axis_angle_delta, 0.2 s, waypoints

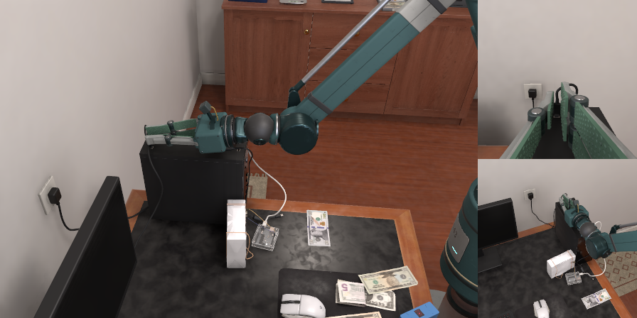R 1087 54 309, 98 -2 -18, -2 -100 1, 12. Camera 735 1076 1065, 9 -78 -62, -99 -11 0

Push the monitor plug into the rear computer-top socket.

position: -0.2 0.0 -0.3; gripper: 0.0
